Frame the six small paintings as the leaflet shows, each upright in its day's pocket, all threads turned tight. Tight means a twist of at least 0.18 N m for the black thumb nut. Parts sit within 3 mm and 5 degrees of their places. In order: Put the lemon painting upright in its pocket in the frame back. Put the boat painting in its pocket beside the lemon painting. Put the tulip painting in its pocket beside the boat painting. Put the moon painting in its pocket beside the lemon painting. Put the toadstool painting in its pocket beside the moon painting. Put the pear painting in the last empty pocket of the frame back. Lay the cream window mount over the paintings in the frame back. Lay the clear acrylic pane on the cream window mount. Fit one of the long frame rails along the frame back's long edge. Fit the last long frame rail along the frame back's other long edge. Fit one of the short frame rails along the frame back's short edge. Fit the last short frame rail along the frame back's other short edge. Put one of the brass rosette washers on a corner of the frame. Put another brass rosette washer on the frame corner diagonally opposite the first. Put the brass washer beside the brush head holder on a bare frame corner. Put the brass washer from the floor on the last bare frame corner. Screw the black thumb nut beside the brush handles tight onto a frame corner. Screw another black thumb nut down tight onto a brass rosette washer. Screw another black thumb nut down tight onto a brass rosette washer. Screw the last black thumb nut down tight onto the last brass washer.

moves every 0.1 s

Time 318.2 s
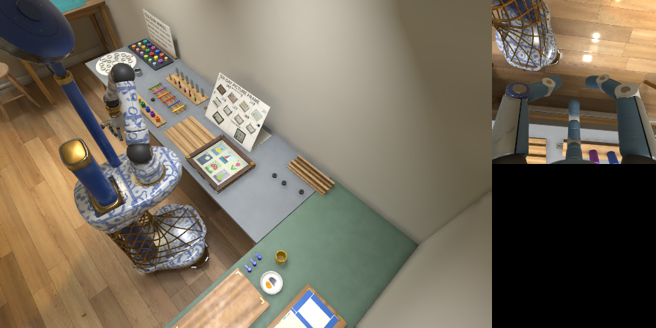C554 R318823536490599488468508594040t500472646i524514646m476514646e366700514

B496542500
B496540500
B496538501
B496536501
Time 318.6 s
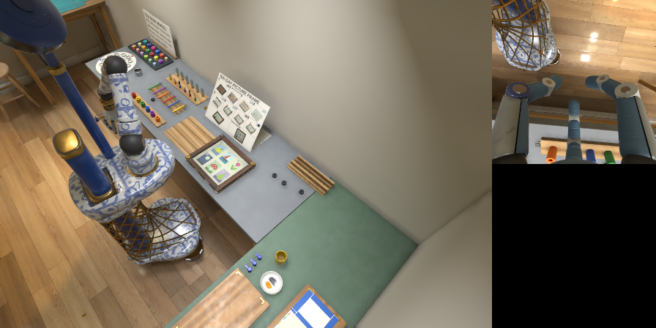C554 R305823550490599488467508594040t500472646i524514646m476514646e355700527

B497534501
B498531500
B498527500
B497524500
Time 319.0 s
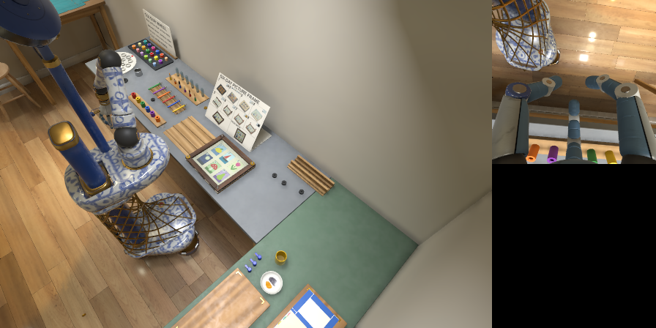C554 R297823561490599488467508594040t500472646i524514646m476514646e347700537

B497521501
B498517501
B499513500
B500510500
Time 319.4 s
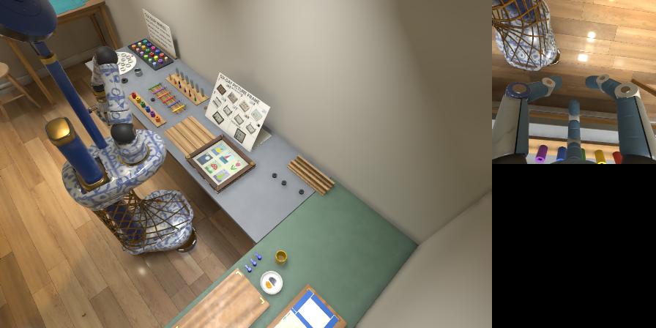C554 R292823566490599488467508594040t500472646i524514646m476514646e342700543

B500506500
hold
hold
hold
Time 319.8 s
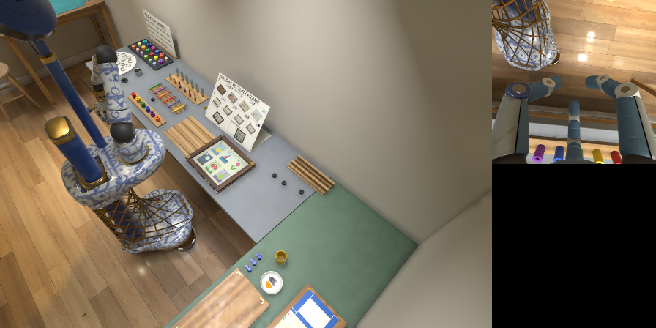C554 R291823567490599488467508594040t500472646i524514646m476514646e341700544

hold
R509494503500501500500t500501500
R521489506501502500500t500502499i498499499m503498499
R535489511501504499500t500508497i491494496m510494496
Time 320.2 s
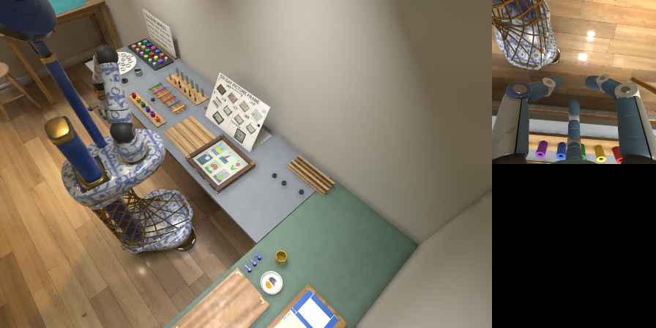C554 R295821568490599489468507595039t500473646i524514646m476514646e344698542

R545491515501505499500t500501500i498499500m502499500
R552493517501505499500t500507498i492495497m508495497
R555494518501505499500t500497502i504502502m496502502
R556496518501505498500
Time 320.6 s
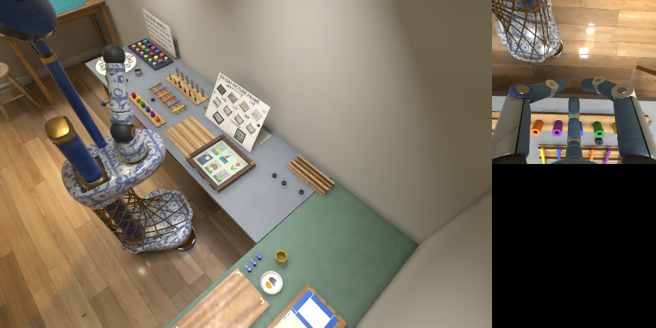C554 R312818574490599491474506596026t500478645i518510644m482510644e354695539

R556498519501505498500
R555499518501505498500
R555499518501505498500i501501501
R555499518501505498500
